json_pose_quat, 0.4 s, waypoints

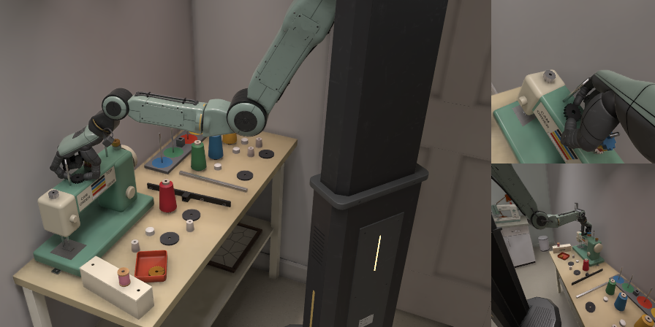R 449 538 221, 2 4 -100, 48 88 5, 17, tips 22 30 129, 23 81 131, 8 52 78, -14 50 69. Base. Camera -918 764 1102, 74 -41 -54, -48 -88 0
{"arm": {"position": [0.449, 0.538, 0.221], "rotation": [0.006, 0.248, 0.968, 0.024], "gripper": 0.017, "thumb": [0.022, 0.030, 0.129], "index": [0.023, 0.081, 0.131], "middle": [0.008, 0.052, 0.078], "ring": [-0.014, 0.050, 0.069]}, "base": [0.000, 0.000, 0.000]}

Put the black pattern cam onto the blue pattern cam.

{"arm": {"position": [0.449, 0.538, 0.234], "gripper": 0.003, "thumb": [0.023, 0.038, 0.126], "index": [0.025, 0.071, 0.127], "middle": [0.008, 0.053, 0.076], "ring": [-0.014, 0.050, 0.068]}}
